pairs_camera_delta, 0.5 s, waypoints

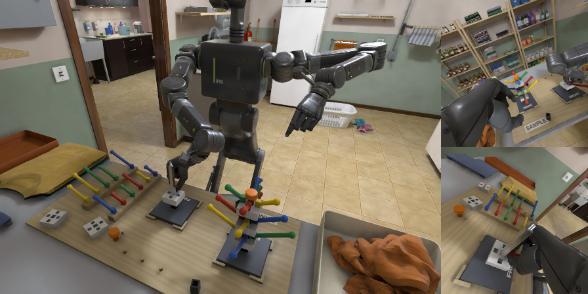R -153 135 829, -11 91 39, -87 -28 41, 0, tips 15 36 123, 16 58 125, 6 44 69, -10 40 61, -21 38 55. L 217 -48 751, -43 82 38, 38 -21 90, 18, tips 15 -24 124, 15 -69 125, 7 -43 74, -10 -40 66, -21 -39 59. Base. Camera 644, 2 -86 -50

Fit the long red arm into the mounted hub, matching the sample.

R: position x=+0 y=+1 z=+0 rotation rx=+0.0 ry=+0.0 rz=-0.1 grip=+4 thumb thumb_x=+0 thumb_y=-4 thumb_z=+0 index index_x=-1 index_y=+3 index_z=+0 middle middle_x=+0 middle_y=+0 middle_z=+0 ring ring_x=+0 ring_y=+0 ring_z=+0 little little_x=+0 little_y=+1 little_z=+0 | L: position x=+0 y=+0 z=+0 rotation rx=-0.1 ry=+0.1 rz=+0.1 grip=+1 thumb thumb_x=+0 thumb_y=+0 thumb_z=+0 index index_x=+0 index_y=+0 index_z=+0 middle middle_x=+0 middle_y=+0 middle_z=+0 ring ring_x=+0 ring_y=+0 ring_z=+0 little little_x=+0 little_y=+0 little_z=+0 | base forward=+0 left=+0 turn_left=+0.0
